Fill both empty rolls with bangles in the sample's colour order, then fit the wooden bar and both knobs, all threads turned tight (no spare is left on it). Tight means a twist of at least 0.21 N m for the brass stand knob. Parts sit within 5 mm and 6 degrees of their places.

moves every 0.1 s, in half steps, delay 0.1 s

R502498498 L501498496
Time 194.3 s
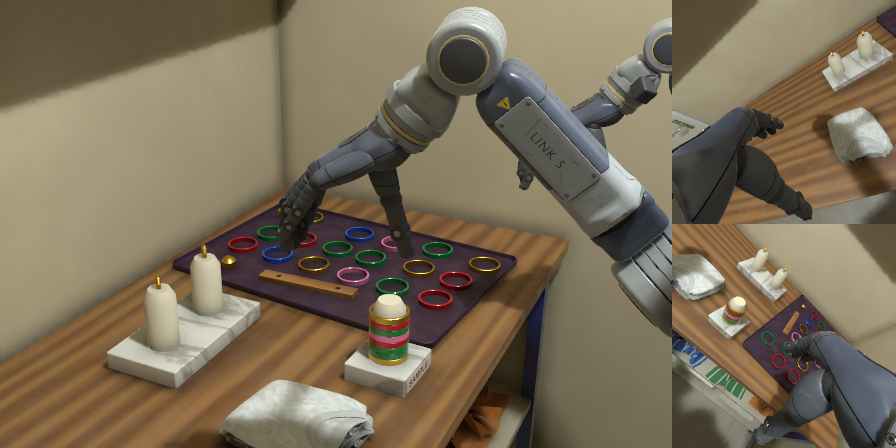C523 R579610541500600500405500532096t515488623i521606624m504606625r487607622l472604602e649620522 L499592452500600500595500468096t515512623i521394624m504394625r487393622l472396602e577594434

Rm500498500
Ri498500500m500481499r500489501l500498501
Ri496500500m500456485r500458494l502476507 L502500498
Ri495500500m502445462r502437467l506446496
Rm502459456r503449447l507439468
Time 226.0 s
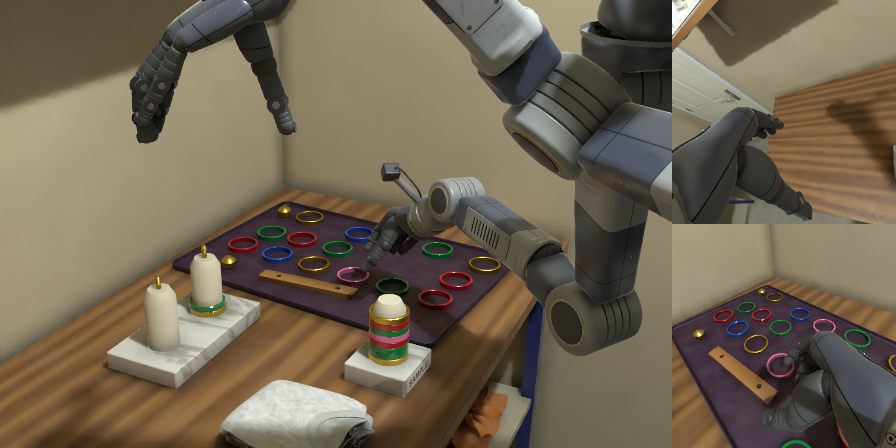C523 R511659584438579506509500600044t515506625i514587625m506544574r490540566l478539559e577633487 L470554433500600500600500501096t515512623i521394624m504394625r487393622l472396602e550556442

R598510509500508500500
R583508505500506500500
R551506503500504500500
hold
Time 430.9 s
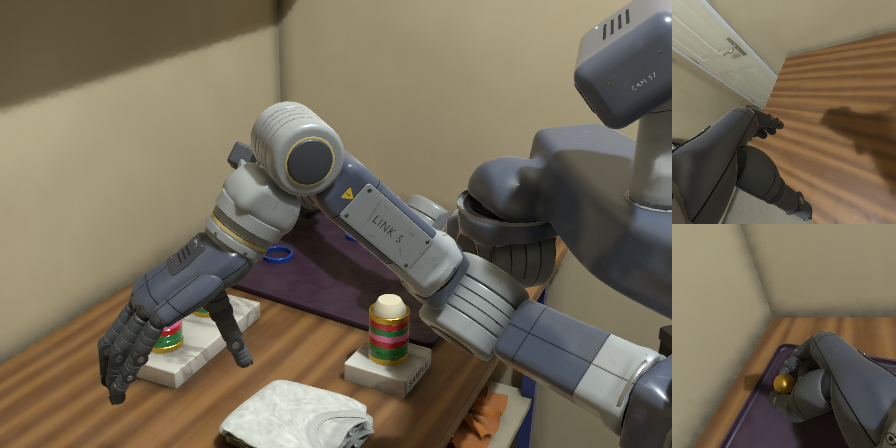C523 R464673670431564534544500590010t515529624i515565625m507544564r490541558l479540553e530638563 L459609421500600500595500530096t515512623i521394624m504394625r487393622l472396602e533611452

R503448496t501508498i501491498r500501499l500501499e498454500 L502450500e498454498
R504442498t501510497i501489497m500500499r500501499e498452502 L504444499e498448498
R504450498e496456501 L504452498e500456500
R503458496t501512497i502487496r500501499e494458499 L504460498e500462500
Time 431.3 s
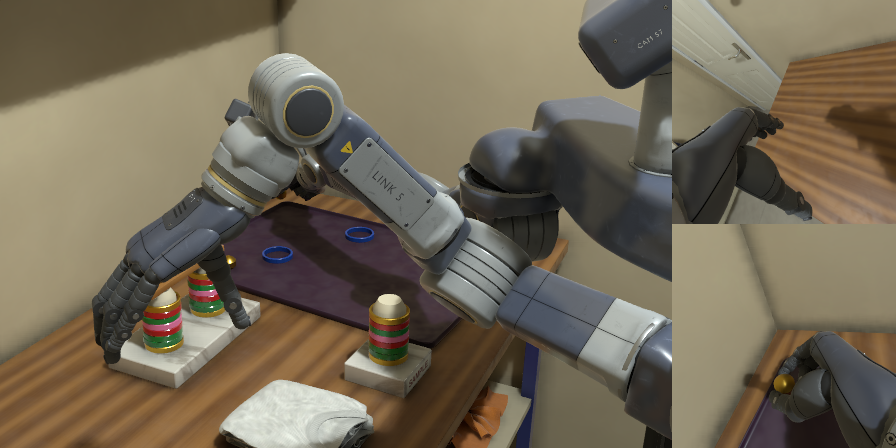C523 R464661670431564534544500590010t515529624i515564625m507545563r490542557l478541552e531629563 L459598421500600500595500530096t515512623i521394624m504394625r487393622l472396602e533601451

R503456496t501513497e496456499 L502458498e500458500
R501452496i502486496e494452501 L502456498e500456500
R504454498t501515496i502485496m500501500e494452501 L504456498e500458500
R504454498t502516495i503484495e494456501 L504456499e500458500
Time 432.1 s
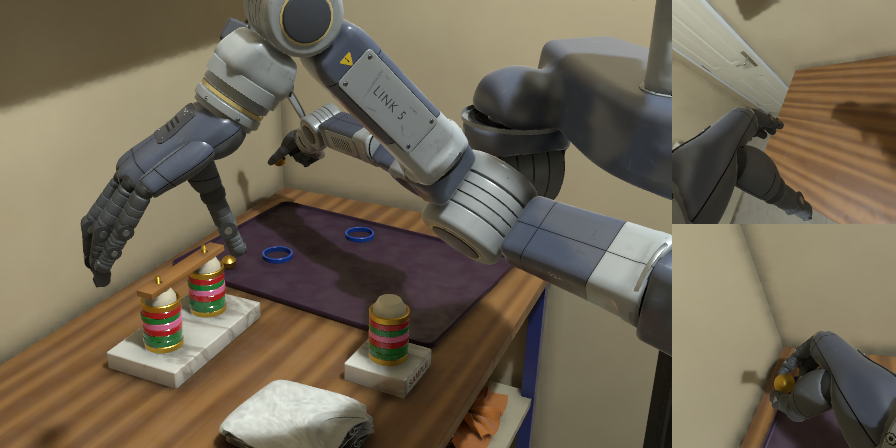C523 R464643670431564534544500590010t515530624i516564625m507545563r490542556l478541551e531610563 L459579421500600500595500530096t515512623i521394624m504394625r487393622l472396602e532582451

R503458496e496460501 L504460499e500460500
R503458496e496460499 L502460500e500462500
R503458496e494458499 L502460498e500462500
R503456496e494454499 L504458498e500460500
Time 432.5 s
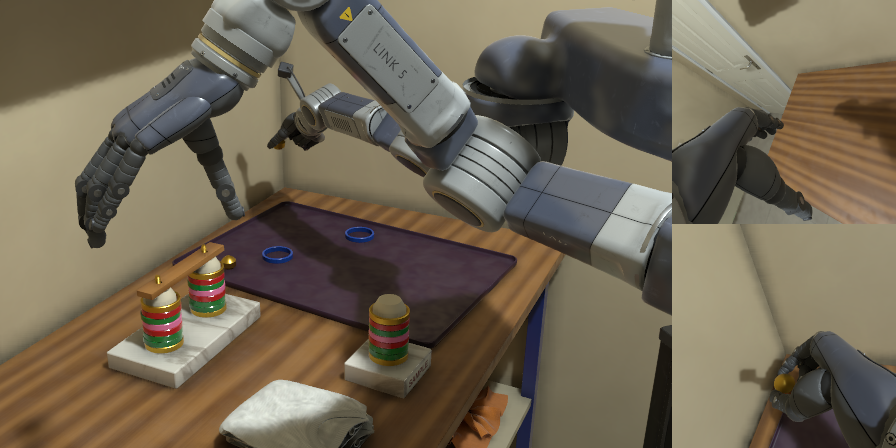C523 R464634670431564534544500590010t515530624i516564625m507545563r490542556l478541551e531601563 L459570421500600500595500530096t515512623i521394624m504394625r487393622l472396602e532574451

R503454496e494454501 L504456498e500456500
R504454498e494454501 L504456498e500458500
R504458498e494458501 L504460498e500462500
R503462496e494462499 L504464498e500466500
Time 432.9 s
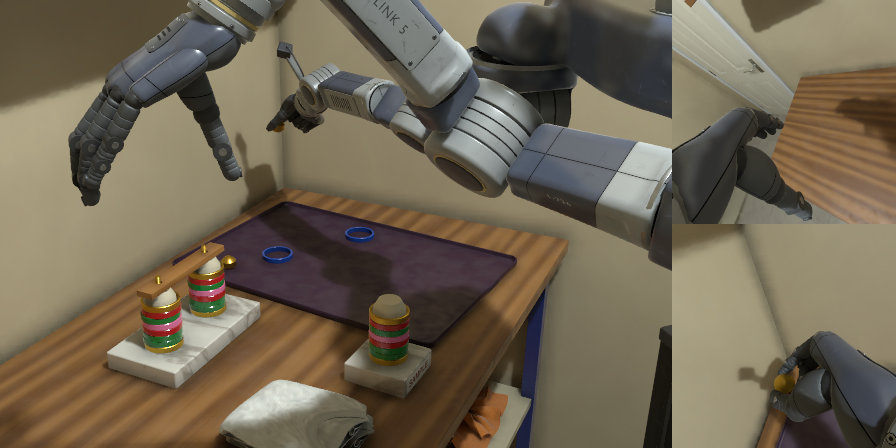C523 R464625670431564534544500590009t515530624i516564625m507545563r490542556l478541551e531592563 L459561421500600500595500530096t515512623i521394624m504394625r487393622l472396602e532564451

R503464496e492460497 L504468498e502466502
R503470496e490460497 L504474498e504470503
R503480496e492472499 L504482499
hold
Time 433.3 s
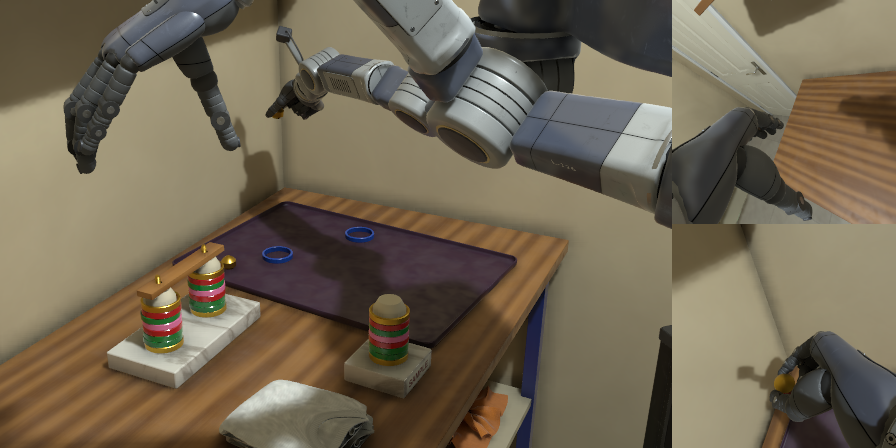C523 R464618670431564534544500590009t515530624i516564625m507545563r490542556l478541551e530583562 L459555421500600500595500530096t515512623i521394624m504394625r487393622l472396602e533557452

L504496498
hold
L504496498
hold
R507496495
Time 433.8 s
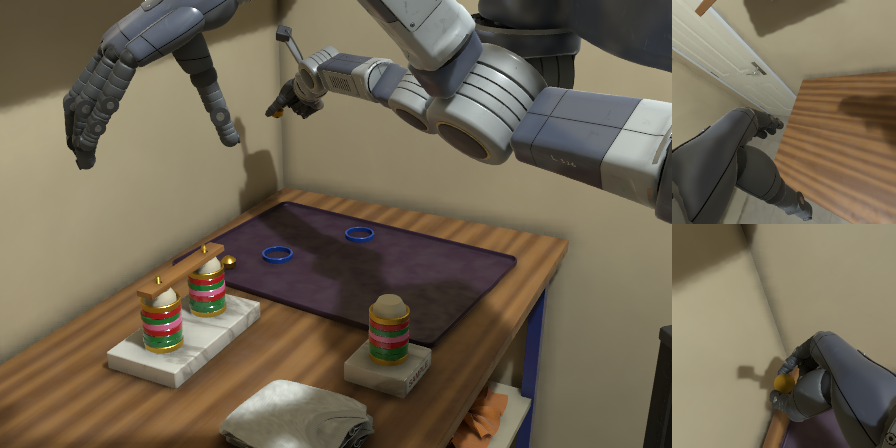C523 R464618670431564534544500590009t515530624i516564625m507545563r490542556l478541551e530582562 L459554421500600500595500530096t515512623i521394624m504394625r487393622l472396602e533556452

R512510486t503516495
R519528473
R529548456
R537564443
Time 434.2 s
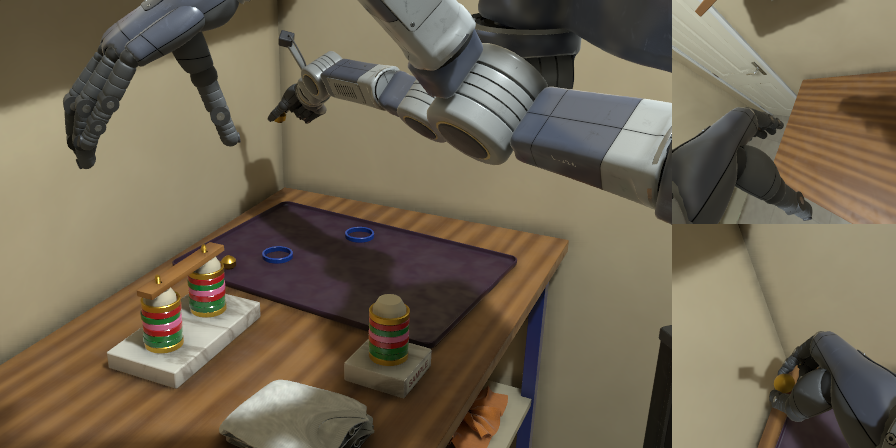C523 R465621668431565534544500590009t516530624i516564625m507545563r490542556l478541551e535587562 L459554421500600500595500530096t515512623i521394624m504394625r487393622l472396602e533556452

R540574438
R538576437
R536578437e528578438
R536578439e510582424
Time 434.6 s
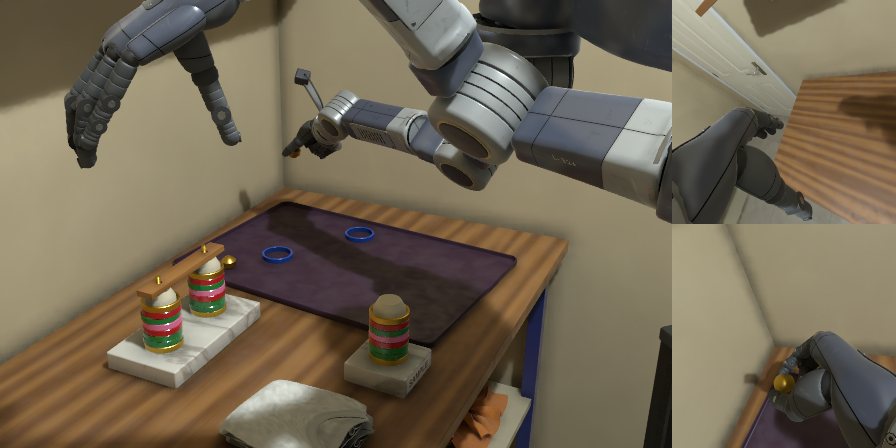C523 R473637655431564534544500590009t516530624i516564625m507545563r490542556l478541551e548604553 L459554421500600500595500530096t515512623i521394624m504394625r487393622l472396602e533556452

R538578439e501576417
R540576438500498502500e497566414
R541576440e491554414
R539576442500500500500e488542421
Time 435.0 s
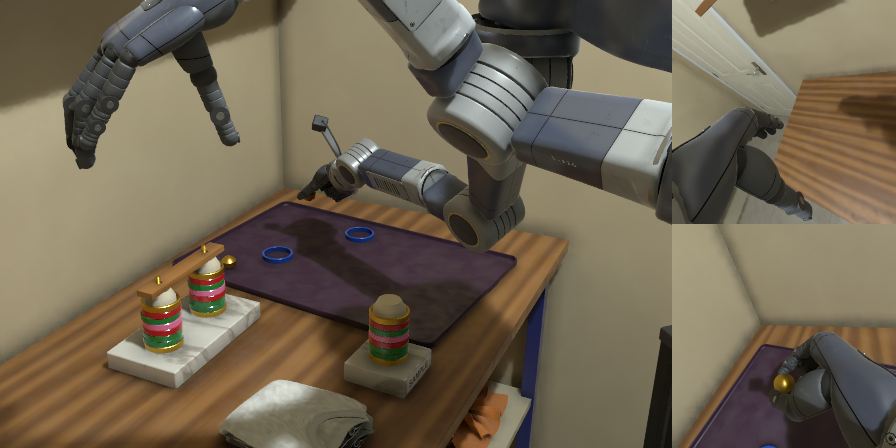C523 R481655641431564533543500590009t516530624i516564625m507545563r490542556l478541551e549622535 L459554421500600500595500530096t515512623i521394624m504394625r487393622l472396602e533556452

R530566454e486528441
R520556471e483516464
R510542485e484506484
R505530493e487502496
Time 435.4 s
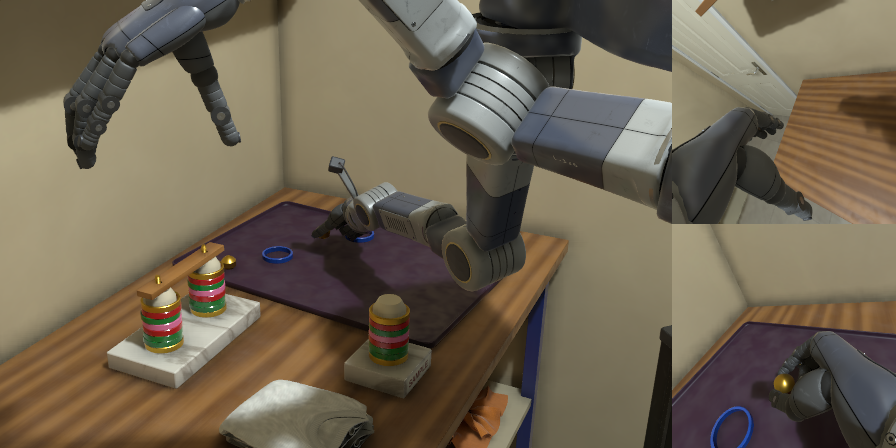C523 R488670632431564533543500590009t516530624i516564625m507545563r490542556l478541551e547629521 L459554421500600500595500530096t515512623i521394624m504394625r487393622l472396602e533556452

R504518498e490500501
R502512498e490500501
R502506498
hold
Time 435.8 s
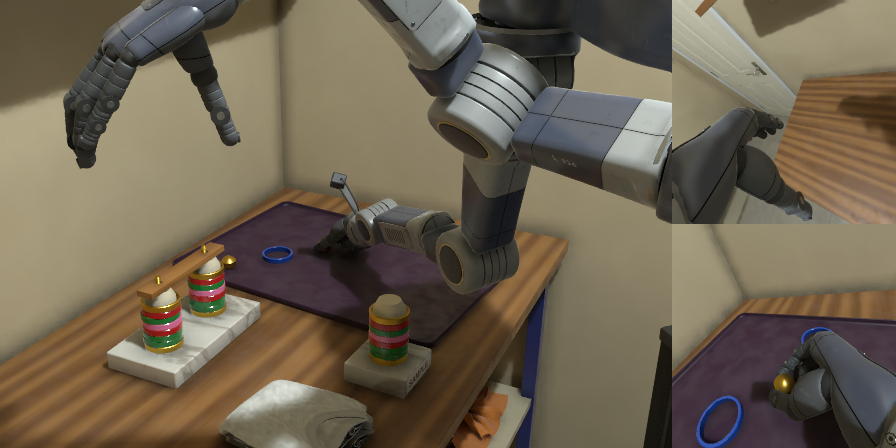C523 R488676631431564533543500590009t516530624i516564625m507545563r490542556l478541551e545629520 L459554421500600500595500530096t515512623i521394624m504394625r487393622l472396602e533556452

hold
hold
hold
hold
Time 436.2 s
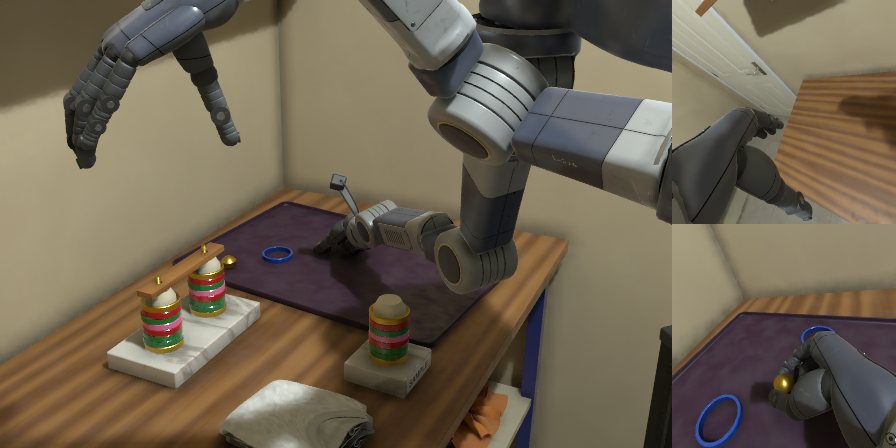C523 R488676631431564533543500590009t516530624i516564625m507545563r490542556l478541551e544629520 L459554421500600500595500530096t515512623i521394624m504394625r487393622l472396602e533556452

R502496502
hold
hold
hold
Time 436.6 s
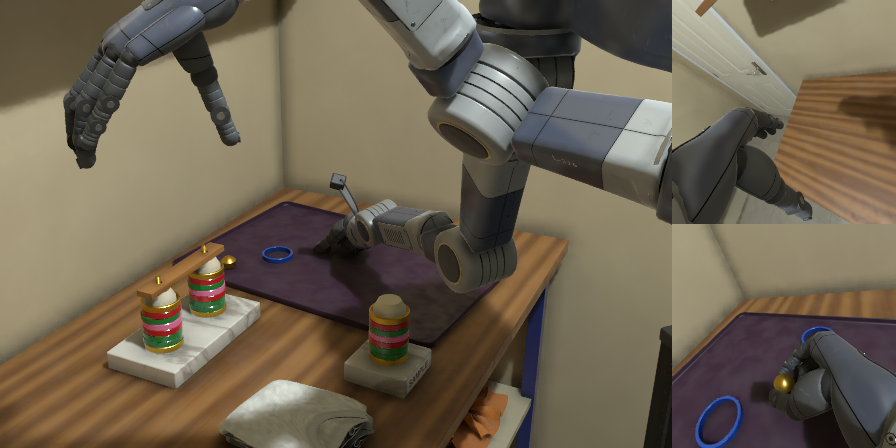C523 R488676631431564533543500590009t516530624i516564625m507545563r490542556l478541551e544629520 L459554421500600500595500530096t515512623i521394624m504394625r487393622l472396602e533556452

Rt501509498i501491497
R504498499t500501500i500499500
Rt500499500i500501500
Rt500498500i500502500
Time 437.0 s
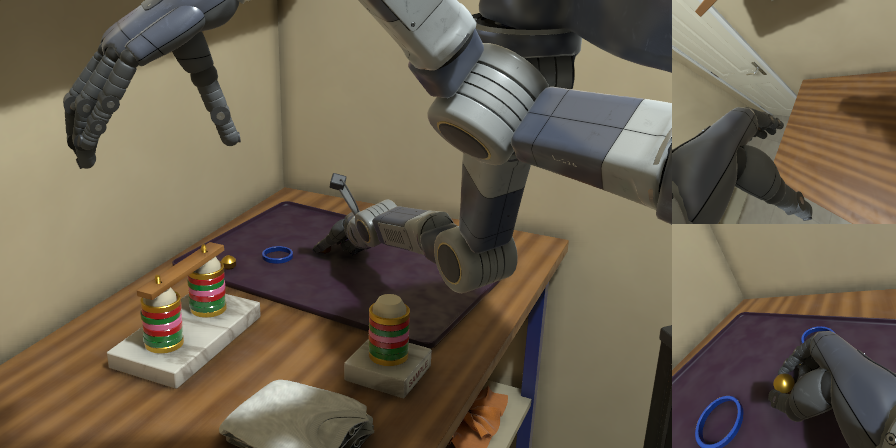C523 R488676631431564533543500590011t516529624i516564625m507545563r490542556l478541551e544629520 L459554421500600500595500530096t515512623i521394624m504394625r487393622l472396602e533556452

Rt500497500i500503500
Rt500493500i500507500m500499502r500499502l500499501
R502498498t500489500i500511500m500498506
Rt499491500i499509500m500498507r500498506l501498505
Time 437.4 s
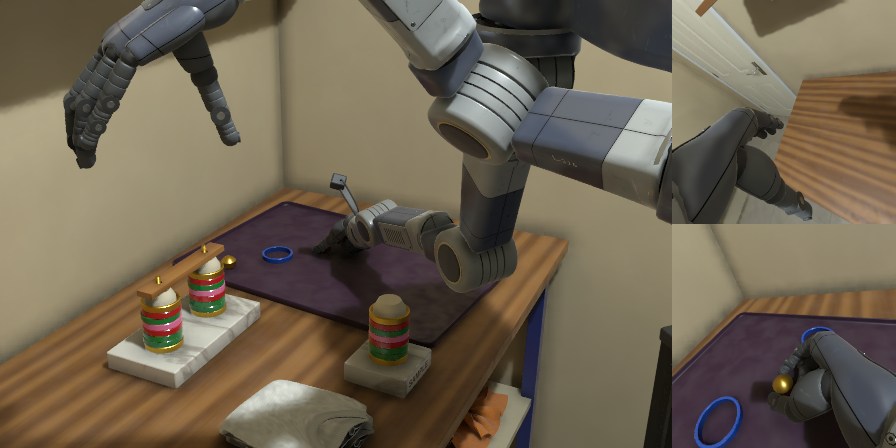C523 R488676631431564533543500590017t516525624i516569626m507545563r490542557l478541552e544629521 L459554421500600500595500530096t515512623i521394624m504394625r487393622l472396602e533556452

Rm500499507r500499504l500500504
Rm499500505l500499503
Rr500500502l500500502
Rm500500502r500500502
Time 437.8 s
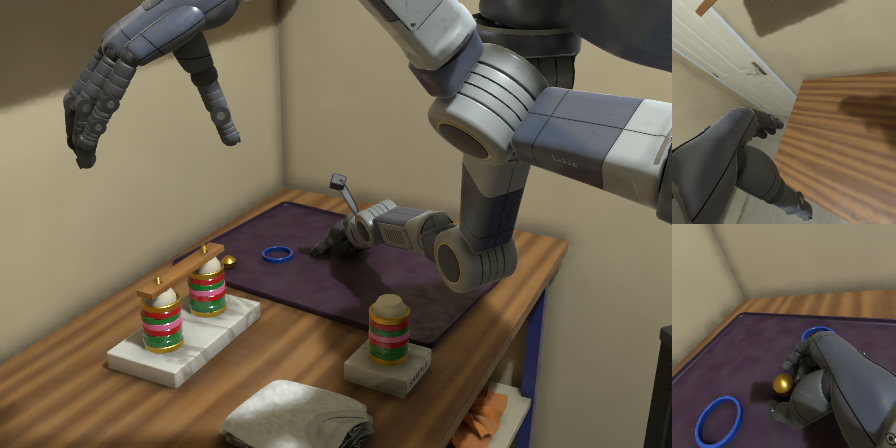C523 R488676631431564533543500590029t515517624i515577626m506543572r490540562l478540556e544629520 L459554421500600500595500530096t515512623i521394624m504394625r487393622l472396602e533556452

R504490498r500500502l501500502
R504476498r500500502e495502495
R502462500r500500502l500500502e493502493
R500448500r500500502e493502493
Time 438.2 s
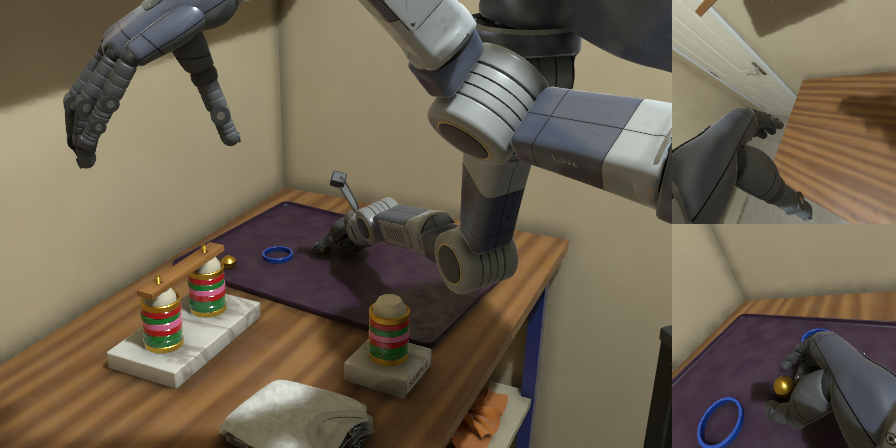C523 R488674631431564533544500590029t515516624i515577626m506543574r490540564l479539558e544629520 L459554421500600500595500530096t515512623i521394624m504394625r487393622l472396602e533556452

R502452498l500500501e493502495
R504474498e496500497
hold
hold
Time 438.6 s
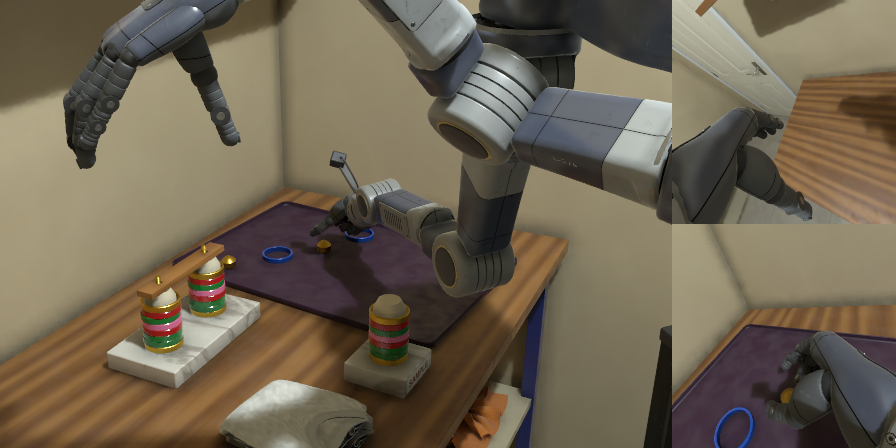C523 R488665631431564533544500590029t515516624i515577626m506543574r490540566l478539560e543630518 L459554421500600500595500530096t515512623i521394624m504394625r487393622l472396602e533556452

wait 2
Ri500501500m500500501
Rt500494501i501507501m499501510
Rt500484501i504518501m498511531
Rt500477500i506521500m499540547
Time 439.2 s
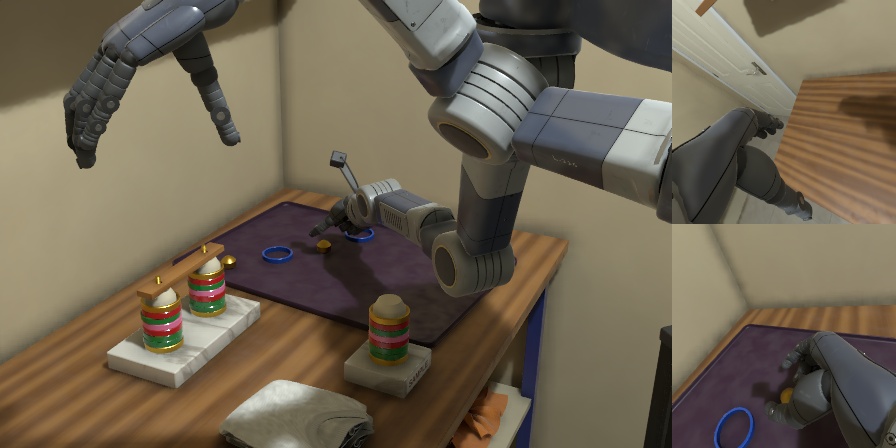C523 R488666631431564533543500590035t515513625i516582626m506543580r490540566l478539560e543629518 L459554421500600500595500530096t515512623i521394624m504394625r487393622l472396602e533556452

Rt500478497i506517498m500553539
Rt500487497i505511497m502546518
Rm502529502
Rm501514499
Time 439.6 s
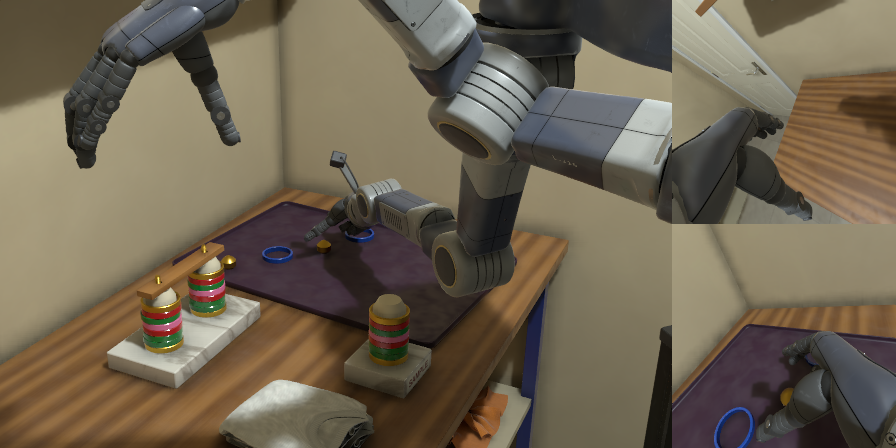C523 R488666631431564533543500590094t515489623i522601626m506597626r490540566l478539560e543629518 L459554421500600500595500530096t515512623i521394624m504394625r487393622l472396602e533556452

hold
Rm500502500
Rt500508502i501500500m500496501
R504496499499492490500t500517502i501491500m500487501
R504494499497482476500t500516501m500488500e498494516
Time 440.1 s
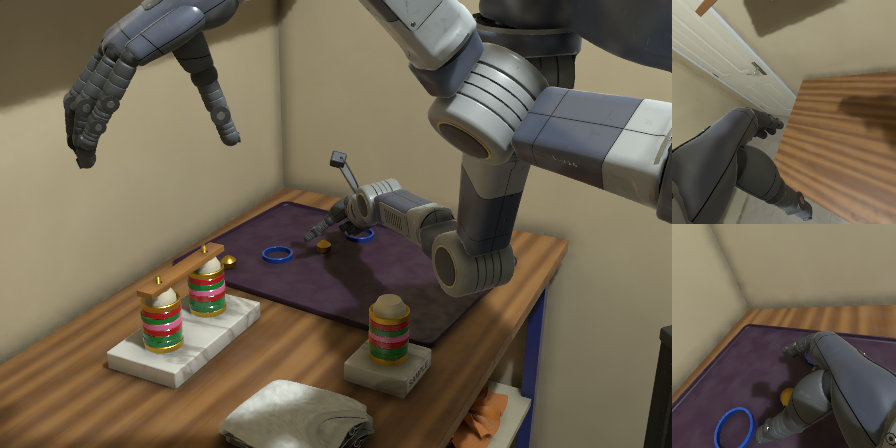C523 R488666631431564533543500590096t515490623i523601626m506606625r490540566l478539560e543629518 L459554421500600500595500530096t515512623i521394624m504394625r487393622l472396602e533556452

R506492499498478472500t500511500i500493499m500489500
R506492497498478472500t500510500i500493499m500489500e490492517
R506492497498478472500t500513500i500490500m500488500e490492517
R502492498496478472500i500489500m500488500e495490523
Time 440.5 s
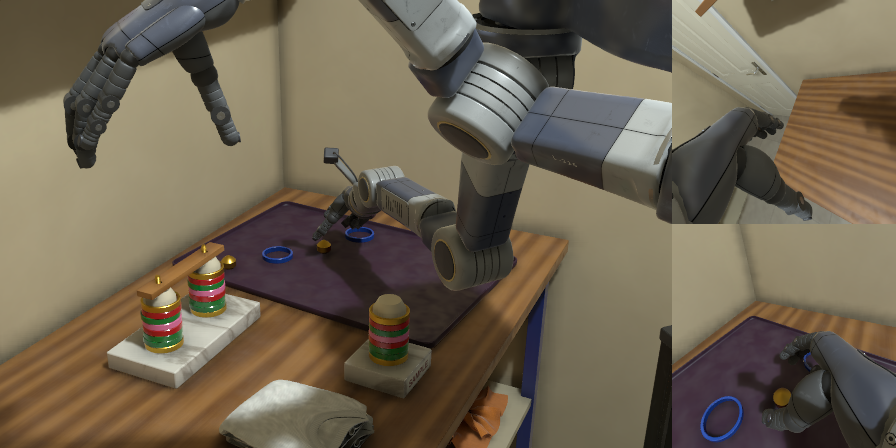C523 R489665631441577522529494596068t515507625i524590626m506590626r490540566l478539560e542628521 L459554421500600500595500530096t515512623i521394624m504394625r487393622l472396602e533556452

R506494499496478470500t500503500i500489500m500493500e491490523
R506494497498478470500t500502500i500496500m500495500
R503494496498478472500t500498500m500499500
R504494498498478472500t500505499i500498499m500497499r500500499l500500499
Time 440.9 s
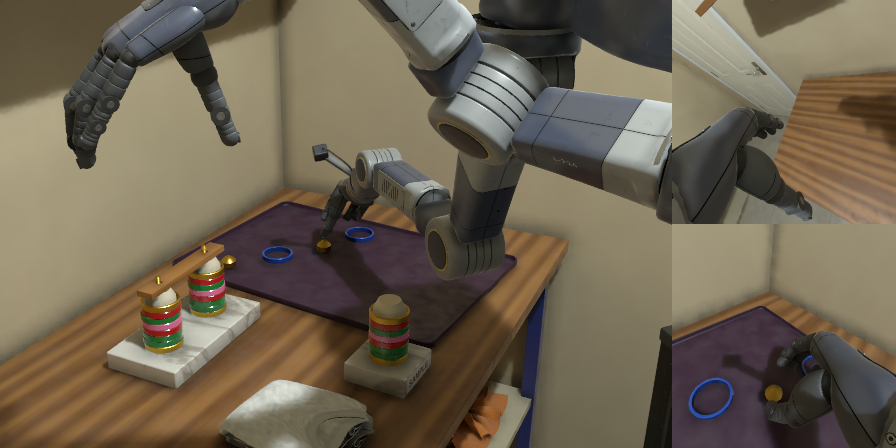C523 R490665630457589512511492599047t515516625i524577626m506578626r490540566l478539560e541626525 L459554421500600500595500530096t515512623i521394624m504394625r487393622l472396602e533556452

R504494498496478472500t500502500i500497500m500498500r499500500l501500500
R504494498496478472500t500504499m500497499
R503496496498478472500t500499500m500499500
R503494496498478472500t500499500
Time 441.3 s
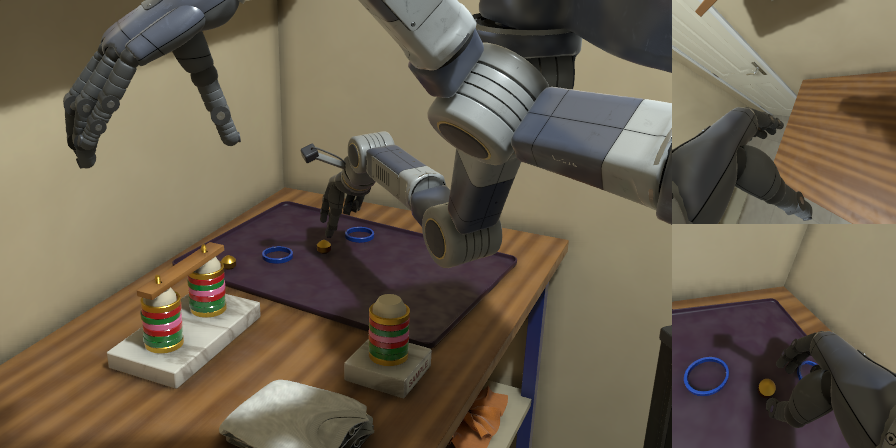C523 R491664629476597504492494599041t515519624i524575626m506576625r490540566l479539559e540624531 L459554421500600500595500530096t515512623i521394624m504394625r487393622l472396602e533556452

R501494496498478472500r501500500
R502496498498478472500
R504496498498486482500
hold
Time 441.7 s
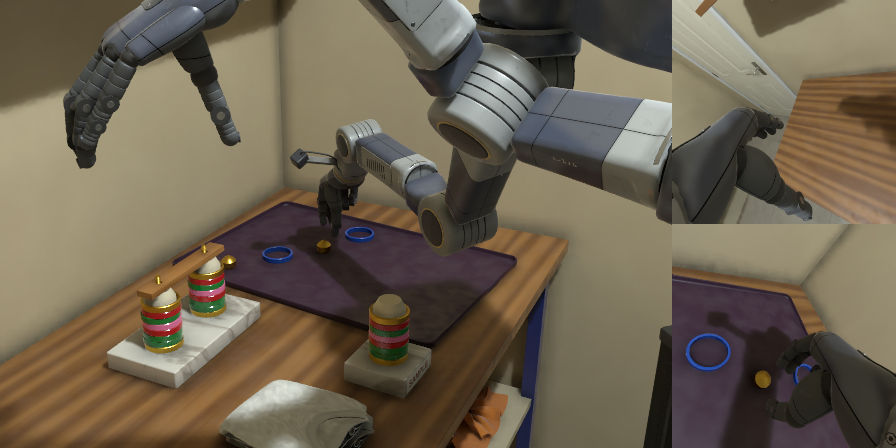C523 R492664629497600500474499597042t515518624i524575626m506575625r490540566l479539560e539621535 L459554421500600500595500530096t515512623i521394624m504394625r487393622l472396602e533556452

R502498498
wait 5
R502498498
hold
hold
R491518505
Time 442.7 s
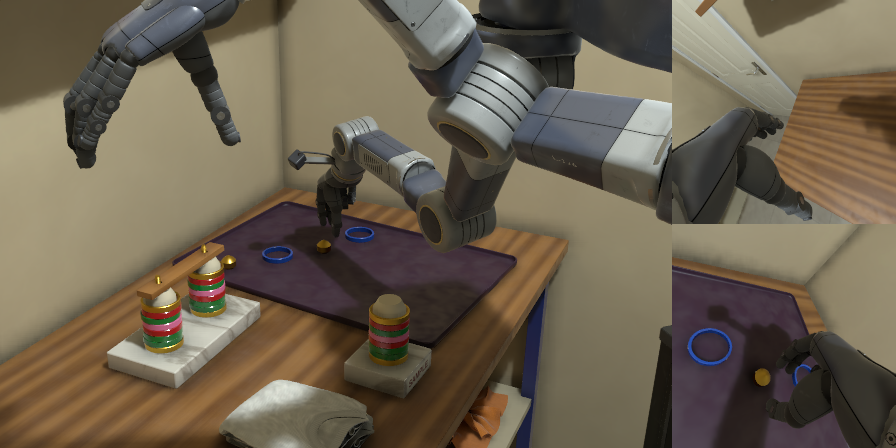C523 R492664629500600500473500596042t515518624i524575626m506575625r490540566l479539560e539620536 L459554421500600500595500530096t515512623i521394624m504394625r487393622l472396602e533556452

R481538512
R485542510
R493536505502500500500
R498530500
